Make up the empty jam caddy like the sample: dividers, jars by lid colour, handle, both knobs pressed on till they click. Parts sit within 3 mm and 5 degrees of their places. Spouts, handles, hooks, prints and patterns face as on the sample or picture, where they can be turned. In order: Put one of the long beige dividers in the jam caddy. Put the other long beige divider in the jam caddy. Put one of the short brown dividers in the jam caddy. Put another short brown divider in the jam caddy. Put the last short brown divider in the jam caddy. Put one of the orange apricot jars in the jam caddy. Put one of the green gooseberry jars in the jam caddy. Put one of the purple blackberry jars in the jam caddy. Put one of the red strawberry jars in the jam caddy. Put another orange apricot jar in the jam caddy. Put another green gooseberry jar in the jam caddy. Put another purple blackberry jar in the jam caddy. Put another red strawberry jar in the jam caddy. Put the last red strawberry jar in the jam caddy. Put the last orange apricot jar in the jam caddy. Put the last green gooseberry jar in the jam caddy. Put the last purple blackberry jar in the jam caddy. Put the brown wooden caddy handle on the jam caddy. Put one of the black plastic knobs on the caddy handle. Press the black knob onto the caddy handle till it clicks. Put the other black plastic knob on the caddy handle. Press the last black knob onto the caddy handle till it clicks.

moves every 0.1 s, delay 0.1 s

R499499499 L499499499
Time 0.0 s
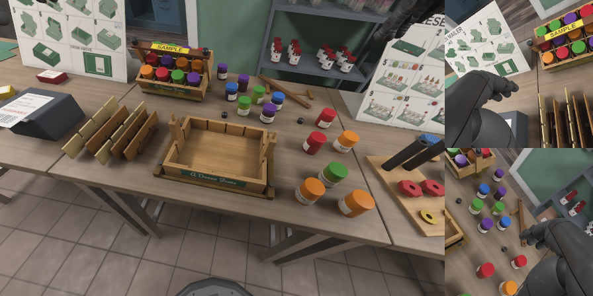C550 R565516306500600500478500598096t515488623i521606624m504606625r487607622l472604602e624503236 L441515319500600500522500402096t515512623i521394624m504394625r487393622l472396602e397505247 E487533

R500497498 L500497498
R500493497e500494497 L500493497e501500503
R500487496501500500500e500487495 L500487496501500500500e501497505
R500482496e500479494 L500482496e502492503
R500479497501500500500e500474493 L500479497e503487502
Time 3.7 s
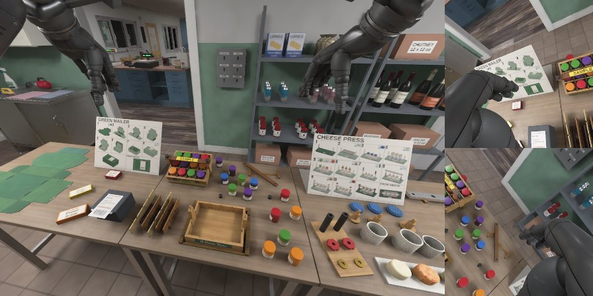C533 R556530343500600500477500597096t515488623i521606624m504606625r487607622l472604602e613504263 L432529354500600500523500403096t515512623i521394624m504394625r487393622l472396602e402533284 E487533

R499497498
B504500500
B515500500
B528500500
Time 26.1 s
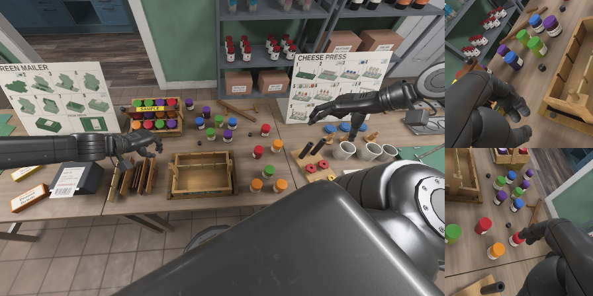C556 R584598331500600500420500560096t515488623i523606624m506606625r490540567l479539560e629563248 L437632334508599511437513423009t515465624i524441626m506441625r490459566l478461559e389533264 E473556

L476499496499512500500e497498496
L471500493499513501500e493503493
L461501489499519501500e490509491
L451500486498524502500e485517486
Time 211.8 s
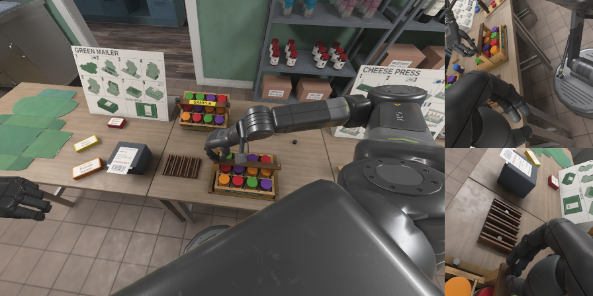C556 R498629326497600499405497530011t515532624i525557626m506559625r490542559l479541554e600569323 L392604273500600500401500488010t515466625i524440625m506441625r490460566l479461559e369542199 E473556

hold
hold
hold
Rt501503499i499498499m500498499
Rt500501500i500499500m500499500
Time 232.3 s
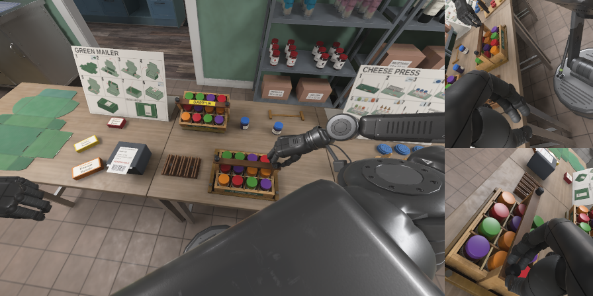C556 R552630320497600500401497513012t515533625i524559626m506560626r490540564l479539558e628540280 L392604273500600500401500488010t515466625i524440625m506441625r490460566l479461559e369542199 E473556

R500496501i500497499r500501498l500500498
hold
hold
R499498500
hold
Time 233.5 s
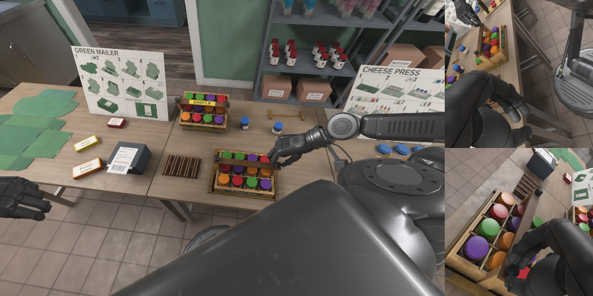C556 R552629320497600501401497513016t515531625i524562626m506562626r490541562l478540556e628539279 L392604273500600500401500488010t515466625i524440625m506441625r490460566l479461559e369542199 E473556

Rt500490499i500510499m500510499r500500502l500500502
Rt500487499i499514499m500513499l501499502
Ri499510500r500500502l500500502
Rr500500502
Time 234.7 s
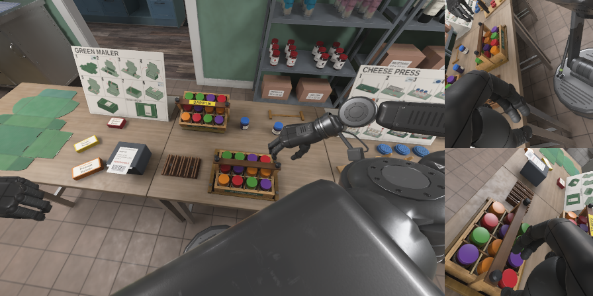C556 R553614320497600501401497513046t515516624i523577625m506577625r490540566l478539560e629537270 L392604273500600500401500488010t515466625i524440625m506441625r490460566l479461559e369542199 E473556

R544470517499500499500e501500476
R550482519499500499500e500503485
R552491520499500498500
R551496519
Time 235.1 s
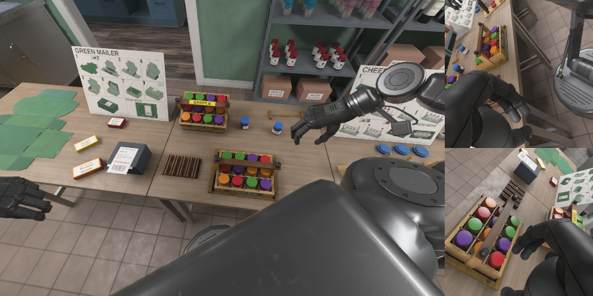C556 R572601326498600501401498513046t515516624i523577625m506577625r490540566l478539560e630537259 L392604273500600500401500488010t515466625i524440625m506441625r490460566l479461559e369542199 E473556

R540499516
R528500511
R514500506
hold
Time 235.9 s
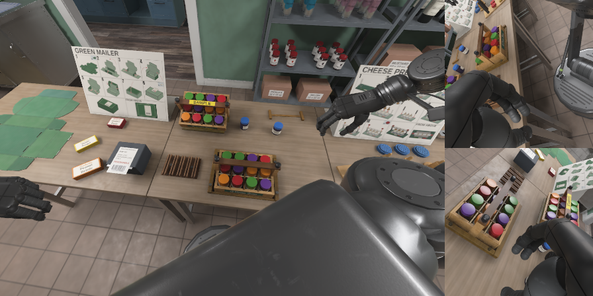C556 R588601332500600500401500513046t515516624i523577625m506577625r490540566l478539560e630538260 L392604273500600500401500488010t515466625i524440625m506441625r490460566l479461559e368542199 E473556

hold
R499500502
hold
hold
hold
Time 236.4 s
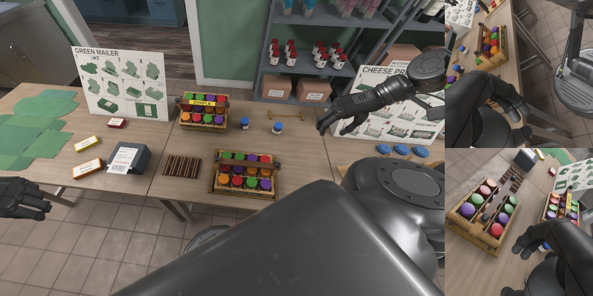C556 R588601332500600500401500513046t515516624i523577625m506577625r490540566l478539560e630538260 L392604273500600500401500488010t515466625i524440625m506441625r490460566l479461559e368542199 E473556

hold
hold
hold
hold
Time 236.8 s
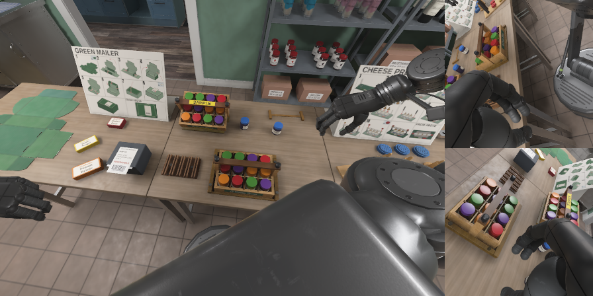C556 R588601332500600500401500513046t515516624i523577625m506577625r490540566l478539560e630538260 L392604273500600500401500488010t515466625i524440625m506441625r490460566l479461559e368542199 E473556

hold
hold
hold
hold
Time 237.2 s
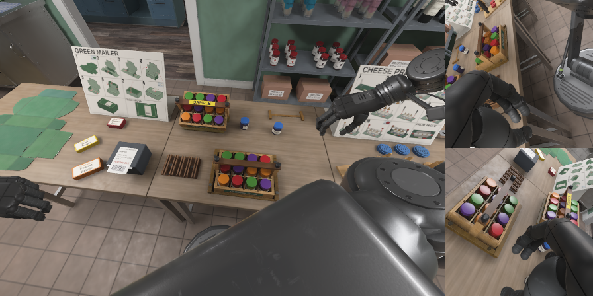C556 R588601332500600500401500513046t515516624i523577625m506577625r490540566l478539560e630538260 L392604273500600500401500488010t515466625i524440625m506441625r490460566l479461559e368542199 E473556

done
